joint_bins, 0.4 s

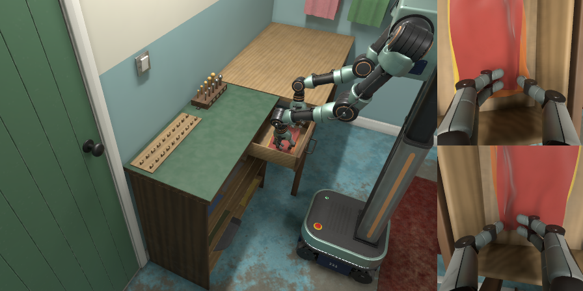R joints 15 -8 51 4 -74 0, 419 -116 728, -16 20 -97, 99 3 -15, 21, tips 0 -20 145, 12 19 146, -12 19 147. L joints 16 -8 47 12 -72 -4, 421 88 729, -16 -31 -94, -99 6 15, 22, tips 0 20 146, 12 -19 147, -12 -19 147. Torso joints 863. Base. Camera 174 1367 1828, 33 -68 -66, -89 -45 1

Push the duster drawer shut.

115 128 169 134 100 127 44 128 128 128 128 128 128 128 128 128 113 128 173 133 100 131 45 128 128 128 128 128 128 128 128 128 128 128 128 128
